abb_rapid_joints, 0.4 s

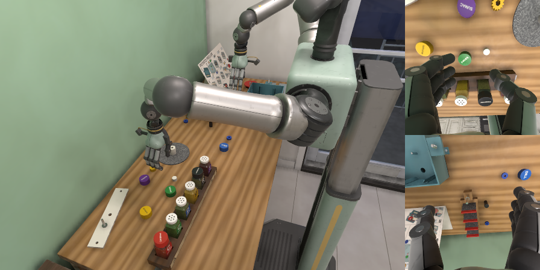R joints -18 128 23 131 -64 26 61, 401 -336 269, 1 0 -100, 0 100 0, 126, tips 0 -75 145, 23 74 147, 0 74 147, -23 74 147. L joints 114 31 -126 95 -66 19 -127, 567 213 161, -1 1 -100, -14 -99 0, 58, tips 0 39 145, 23 -37 147, 0 -37 146, -23 -37 147. Torso joints 787. Base. Camera 93 856 859, 33 -73 -60, -93 -37 -5
T_ROB_R: MoveAbsJ [-18.5,128.5,23.3,130.8,-64.4,26.1,61.2], vmax, fine, tool0;
T_ROB_R: g_MoveTo 126.1;
T_ROB_R: Set_thumb [0.0,-75.3,145.1];
T_ROB_R: Set_index [23.0,73.7,146.7];
T_ROB_R: Set_middle [0.0,73.6,146.7];
T_ROB_R: Set_ring [-23.0,73.6,146.7];
T_ROB_L: MoveAbsJ [114.0,30.7,-126.1,94.7,-65.6,18.6,-126.5], vmax, fine, tool0;
T_ROB_L: g_MoveTo 58.2;
T_ROB_L: Set_thumb [0.0,38.6,144.6];
T_ROB_L: Set_index [23.0,-36.8,146.6];
T_ROB_L: Set_middle [0.0,-37.3,146.4];
T_ROB_L: Set_ring [-23.0,-36.8,146.6];
Set_torso [786.5];
Set_base [0.0,0.0,0.0];

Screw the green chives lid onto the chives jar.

T_ROB_R: MoveAbsJ [-18.6,128.6,23.3,130.7,-64.4,26.1,61.2], vmax, fine, tool0;
T_ROB_L: MoveAbsJ [112.5,31.6,-126.0,95.4,-65.0,16.9,-123.6], vmax, fine, tool0;
T_ROB_L: Set_thumb [0.0,38.3,144.7];
T_ROB_L: Set_index [23.0,-37.1,146.7];
T_ROB_L: Set_middle [0.0,-37.5,146.5];
T_ROB_L: Set_ring [-23.0,-37.4,146.6];
Set_base [-0.1,0.0,0.0];
